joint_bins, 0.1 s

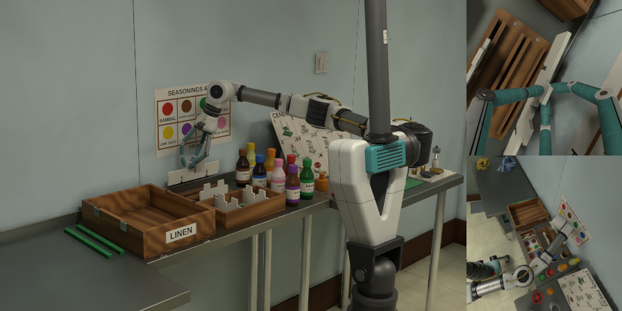R joints 101 12 -83 42 -88 76 -155, 812 31 944, 27 27 -92, 96 5 29, 11, tips 0 -7 199, 12 8 200, -11 9 200. Torso joints 247. Base. Camera -880 1228 1555, 74 -61 -27, -64 -77 1

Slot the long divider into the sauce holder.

131 136 128 148 128 133 141 0 128 130 127 128 128 128 127 126 127 128 128 128 128
